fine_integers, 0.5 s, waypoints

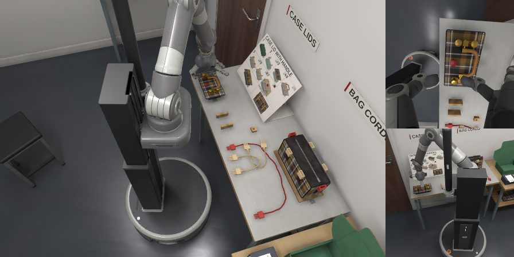R 238 457 949, 0 1 -100, 96 29 0, 45, tips 0 -35 158, 30 124 157, 0 33 160, -30 124 158. Base. Camera 189 -691 2164, -1 54 -84, 100 1 -1
23794,45706,94885,-18648,-25255,-102,4542,0,-3524,15798,3034,12428,15735,0,3348,16016,-3034,12368,15798,0,0,0

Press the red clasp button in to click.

22952,44748,98824,-18663,-25269,8,4487,0,-3536,15842,3034,12478,15740,0,3357,16029,-3034,12473,15725,0,4,2
